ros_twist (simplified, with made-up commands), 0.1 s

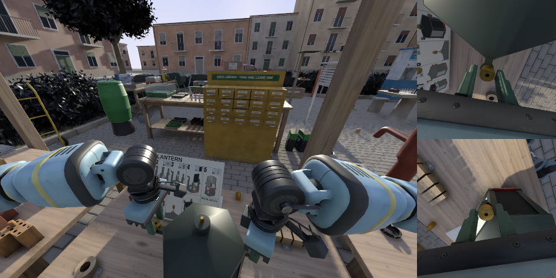R 379 -107 964, 0 0 -100, -88 47 0, 33. L 431 163 963, 0 0 -100, -98 21 0, 33. Base. Camera 196 4 1360, 88 3 -47, 4 -100 0

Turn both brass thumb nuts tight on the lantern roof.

right_twist: {linear: {x: 0.000, y: 0.003, z: 0.001}, angular: {x: 0.00, y: 0.00, z: 0.08}}
right_gripper: {position: 0.033}
left_twist: {linear: {x: -0.004, y: 0.002, z: 0.002}, angular: {x: 0.00, y: 0.01, z: 0.08}}
left_gripper: {position: 0.033}
cmd_vel: {linear: {x: 0.000, y: 0.000}, angular: {z: 0.00}}
